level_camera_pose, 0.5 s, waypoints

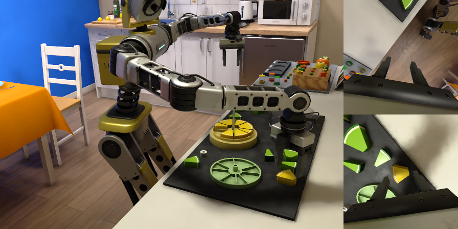R 311 532 834, 0 100 0, 53 0 -85, 64. L 265 416 1580, 0 100 0, -100 0 4, 53. Base. Camera 1411, -2 39 92, 100 5 0
R578633459500600500553500415064 L566604645500600500400500504053 B500500500

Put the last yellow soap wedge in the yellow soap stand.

R578640458 L566604645500600500400500503053
